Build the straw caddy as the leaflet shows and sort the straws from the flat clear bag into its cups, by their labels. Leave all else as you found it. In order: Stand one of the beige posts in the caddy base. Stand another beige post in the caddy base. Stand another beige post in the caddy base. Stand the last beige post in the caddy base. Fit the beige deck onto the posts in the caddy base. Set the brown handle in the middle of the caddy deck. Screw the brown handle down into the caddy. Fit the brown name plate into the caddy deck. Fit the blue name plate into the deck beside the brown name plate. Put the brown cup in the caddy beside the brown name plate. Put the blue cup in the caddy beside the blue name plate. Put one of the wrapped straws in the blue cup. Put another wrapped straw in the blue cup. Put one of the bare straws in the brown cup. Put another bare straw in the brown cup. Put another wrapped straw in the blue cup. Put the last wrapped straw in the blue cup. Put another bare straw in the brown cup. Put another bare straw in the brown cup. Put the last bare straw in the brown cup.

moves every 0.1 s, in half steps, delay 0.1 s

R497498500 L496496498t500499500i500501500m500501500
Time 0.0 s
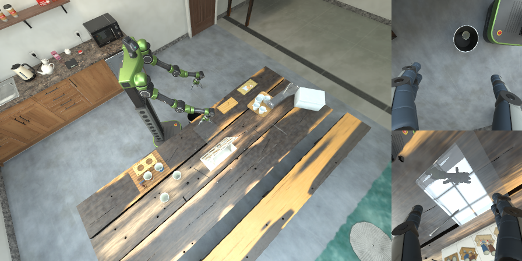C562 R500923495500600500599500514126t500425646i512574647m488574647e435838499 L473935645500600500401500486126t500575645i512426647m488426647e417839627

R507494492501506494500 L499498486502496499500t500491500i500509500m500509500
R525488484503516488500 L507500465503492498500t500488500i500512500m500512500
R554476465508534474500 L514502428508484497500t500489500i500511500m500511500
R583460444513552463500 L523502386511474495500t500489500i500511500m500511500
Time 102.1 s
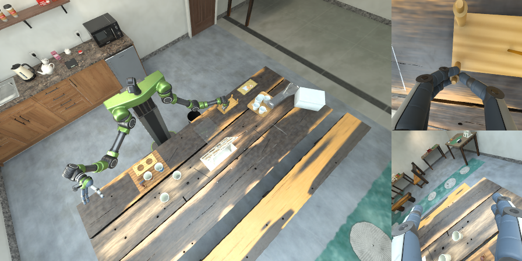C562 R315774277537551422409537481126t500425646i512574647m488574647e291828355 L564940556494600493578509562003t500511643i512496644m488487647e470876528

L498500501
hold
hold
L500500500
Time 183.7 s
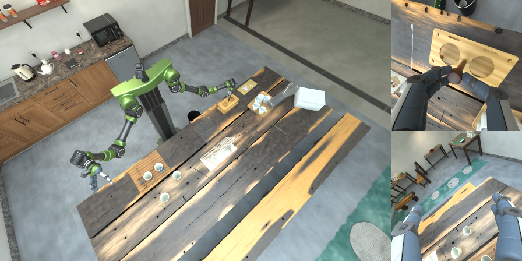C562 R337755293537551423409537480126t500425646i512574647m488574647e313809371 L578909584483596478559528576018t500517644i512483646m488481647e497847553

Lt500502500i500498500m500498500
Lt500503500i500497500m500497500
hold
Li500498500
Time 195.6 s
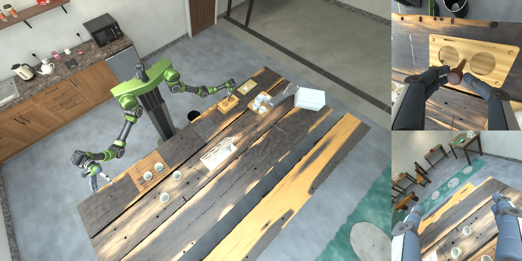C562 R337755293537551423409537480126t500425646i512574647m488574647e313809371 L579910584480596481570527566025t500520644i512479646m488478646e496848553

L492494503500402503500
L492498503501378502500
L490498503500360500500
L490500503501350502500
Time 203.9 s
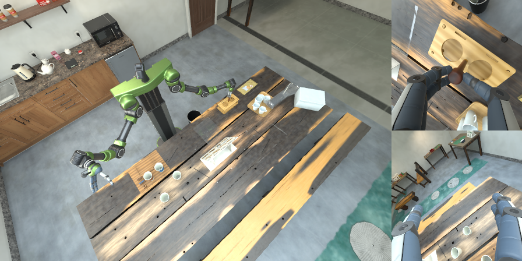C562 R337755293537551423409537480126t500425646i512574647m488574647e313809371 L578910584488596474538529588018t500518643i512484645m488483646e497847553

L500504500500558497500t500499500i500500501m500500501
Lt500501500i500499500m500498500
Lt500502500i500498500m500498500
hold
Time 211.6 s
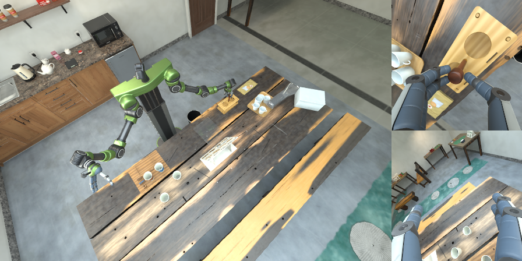C562 R337755293537551423409537480126t500425646i512574647m488574647e313809371 L577909583526596491410528533026t500523645i512480647m488481648e498847553

Lt500480492i500516494m500516493
hold
Lt500485494i500514495
Lt500490497i500511497m500512496
hold
Lt500489496
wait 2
L498502501
L497504502500504497500
L497504502500518497500
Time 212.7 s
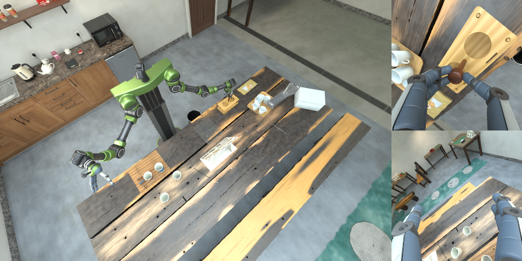C562 R337755293537551423409537480126t500425646i512574647m488574647e313809371 L577910584525596491409527532019t500518644i512483646m488482646e498846553

L498504504499538498500t500487495i500513495m500513495
L499504506500568500500t500485494i500514494m500515494
L502504506500596500500t500483493i500516494m500517494
L502504506502622499500
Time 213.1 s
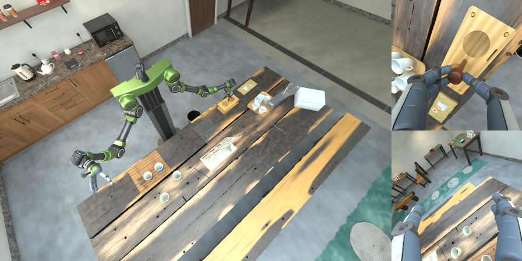C562 R337755293537551423409537480126t500425646i512574647m488574647e313809371 L577910584525596486416528547018t500518644i512483646m488482646e497847553

L505504506502636499500
L504504505502620499500
L502504503502594499500
L498500501500482500500
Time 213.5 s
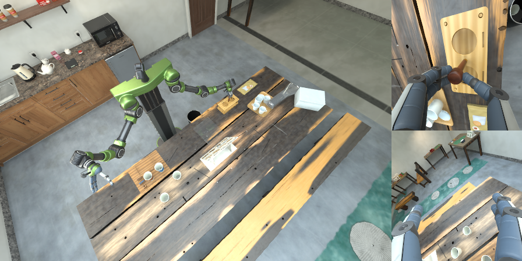C562 R337755293537551423409537480126t500425646i512574647m488574647e313809371 L577910584511596474464528589018t500518644i512483646m488482646e497847553

hold
hold
hold
hold
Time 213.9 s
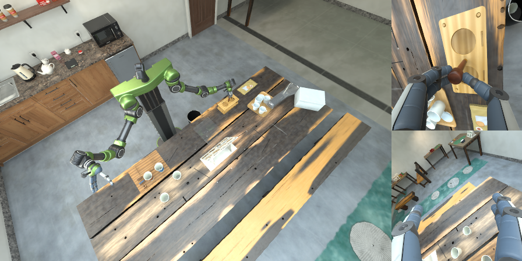C562 R337755293537551423409537480126t500425646i512574647m488574647e313809371 L577910584512596475459528587018t500518644i512483646m488482646e497847553

Lt500488496i500511496m500512496
Lt500497499i500503499m500503499
Lt500501500i500499500m500499500
Lt500502500i500498500m500498500
Lt500503500i500497500m500497500
hold
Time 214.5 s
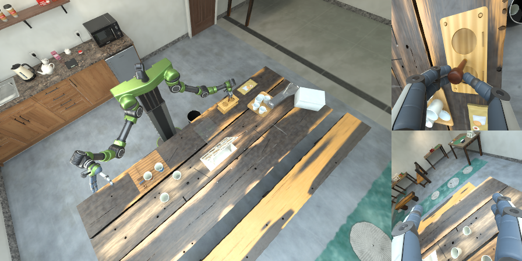C562 R337755293537551423409537480126t500425646i512574647m488574647e313809371 L577910584513596475457528586023t500520644i512481646m488480647e497847553

hold
Li500498500m500498500
Lt500501501i500498500
Lt500502501i500498500
Li500498500m500499500
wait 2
L498498501504504502500t500503501i500498501m500498500
L498496501508508504500i500498501
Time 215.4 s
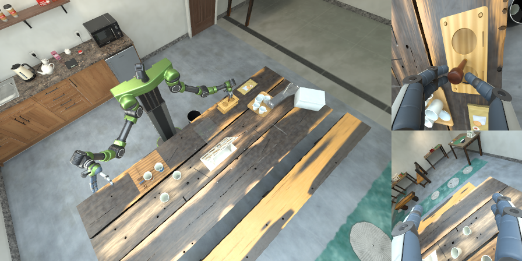C562 R337755293537551423409537480126t500425646i512574647m488574647e313809371 L578910584513596475457528586030t500524645i512477646m488477647e497847553

L499496498512512506500i500498500
L499496498516516508500t500501500
L500496497521518509500
L500498497524522509500
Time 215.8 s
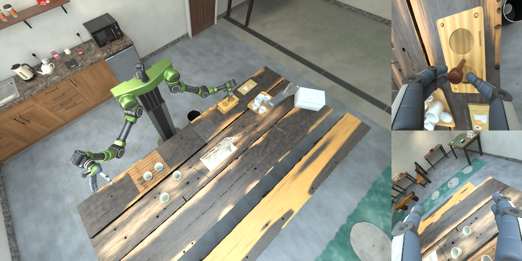C562 R337755293537551423409537480126t500425646i512574647m488574647e313809371 L577910584509597480462522590035t500526646i512475647m488475647e498847552

L500498497526522508500
L500498497525522507500
L500498500522518506500
L500498500516514505500
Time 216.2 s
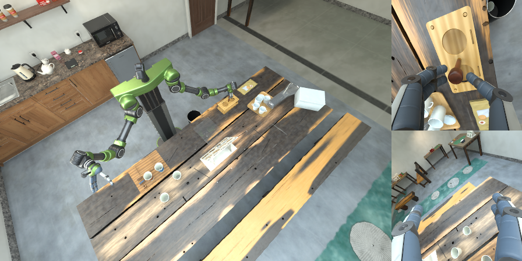C562 R337755293537551423409537480126t500425646i512574647m488574647e313809371 L578910584502600492472508596035t500527646i512474647m488475647e498848548

hold
hold
hold
hold
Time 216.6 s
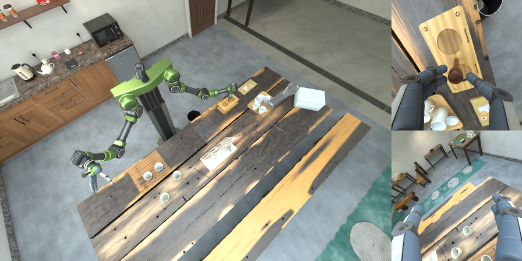C562 R337755293537551423409537480126t500425646i512574647m488574647e313809371 L578909584500600499478501597035t500527646i512474647m488475647e498849546

hold
L500500500502500499500
Lt500495500i500504500m500505500
Li500505500m500506500
Lt500495500i500505500m500506500
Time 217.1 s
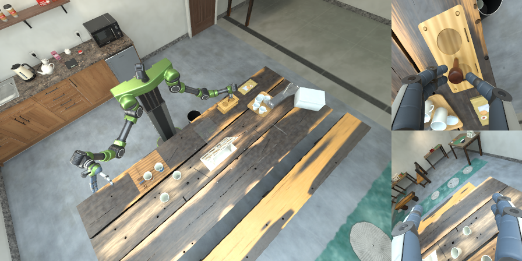C562 R337755293537551423409537480126t500425646i512574647m488574647e313809371 L578910584500600500478500598031t500524646i512476647m488477647e498849546

Lt500495500i500505500m500506500
Lt500495500i500505500m500506500
Lt500495500i500505500m500506500
Lt500498499i500501499m500502499
Lt500494497i500504498m500506497
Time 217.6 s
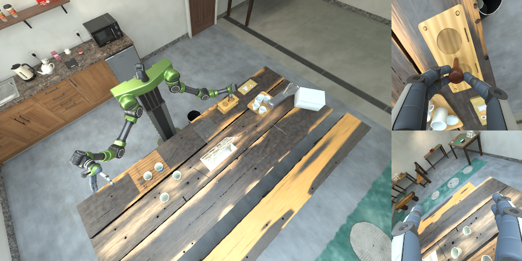C562 R337755293537551423409537480126t500425646i512574647m488574647e313809371 L578909584500600500478500598021t500520646i512481647m488483648e498849545

Lt500489495i500508497m500509496
Lt500486495i500510497m500511496
hold
Lm500511496
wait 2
L498500501t500482492i500514495m500516494
L498504501t500477489i500517493m500519492
L498508501i500518493m500520492
L498512501
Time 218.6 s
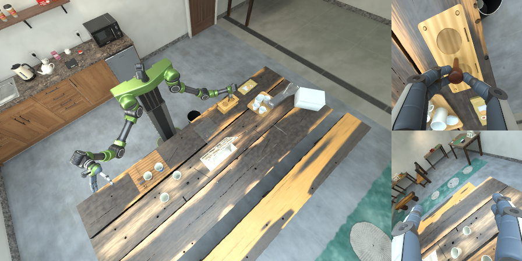C562 R337755293537551423409537480126t500425646i512574647m488574647e313809371 L578910584500600500478500598017t500517645i512483646m488483647e498849546

L498516501500506500500
L498516501500516500500
L498514501500526500500
L498514501500532503500
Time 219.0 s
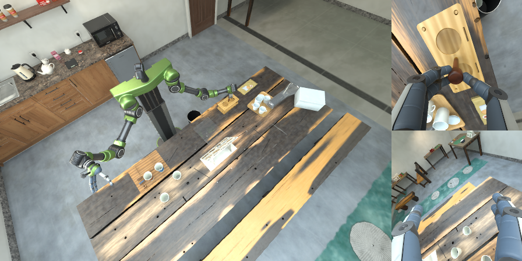C562 R336755292537551423409537480126t500425646i512574647m488574647e313809371 L578910584501600500481500598017t500517644i512483646m488484646e498849546

L498514501500534503500
L498514501500534503500
L498514501500534500500
L498514501500534500500
